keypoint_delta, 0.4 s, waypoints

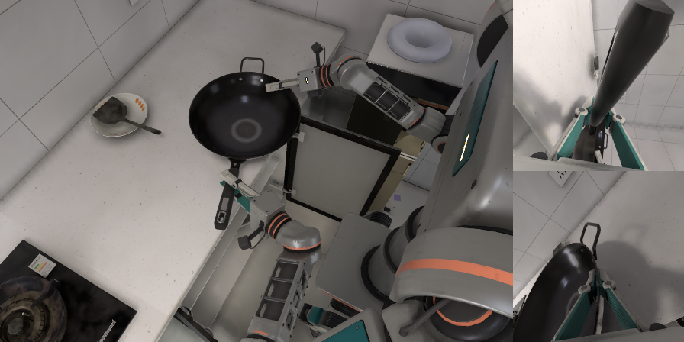R 27 841 817, -83 49 28, 53 52 67, 4. L -98 805 455, -68 16 72, 5 -96 26, 22. Camera 1333, -2 86 51, 100 3 0

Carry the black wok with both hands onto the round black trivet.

R500502500475477467522525527 L501503500501455511497543488
